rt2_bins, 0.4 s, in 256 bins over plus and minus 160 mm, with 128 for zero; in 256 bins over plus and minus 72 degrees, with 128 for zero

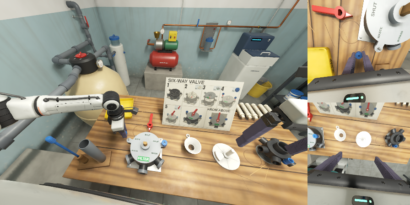R 320 -300 279, 0 0 -100, 0 -100 0, 128. L 399 219 48, -1 0 -100, -94 -35 0, 25. Base. Head 9 46. Camera 150 12 588, 69 11 -72, 16 -99 0

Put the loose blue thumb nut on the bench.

0 128 128 128 128 128 128 0 128 128 109 128 128 128 163 128 128 128 128 128
